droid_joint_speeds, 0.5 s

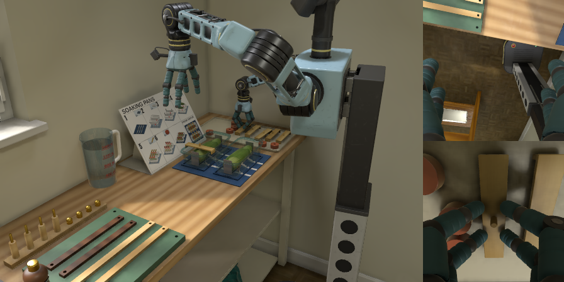R joints 57 62 -79 57 -93 67 2, 479 -520 35, 0 0 -100, -99 13 0, 15, tips 18 -17 130, 19 15 129, -19 15 129, -19 -15 129. L joints -4 125 26 104 129 -99 117, 385 339 465, 0 0 -100, 0 -100 0, 112, tips 19 66 131, 19 -66 131, -19 -66 131, -19 66 131. Torso joints 828. Base. Camera -126 1341 824, 35 -84 -41, -92 -38 -2

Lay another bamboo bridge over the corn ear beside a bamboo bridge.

[-0.01, 0.04, 0.00, 0.07, 0.00, 0.00, 0.03, 0.68, 0.002, -0.016, 0.000, 0.000, 0.010, 0.001, 0.000, 0.010, 0.000, 0.000, -0.016, 0.001, 0.00, 0.00, 0.00, 0.00, 0.00, 0.00, 0.00, 0.00, 0.000, 0.000, 0.000, 0.000, 0.000, 0.000, 0.000, 0.000, 0.000, 0.000, 0.000, 0.000, 0.000, 0.000, 0.000, 0.000]
